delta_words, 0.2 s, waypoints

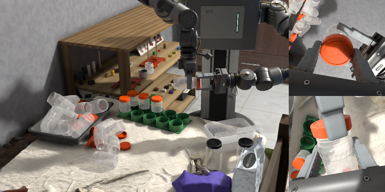R 165 658 1461, 0 100 0, 3 0 -100, 53. L 212 655 1461, -100 0 -3, 0 -96 -27, 54. Base. Camera 923, -2 44 90, 100 5 0

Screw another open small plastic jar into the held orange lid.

R right 4 up 1 tipright 1 close 10 L left 3 near 1 tipnear 10 ccw 1 close 10 B500500500
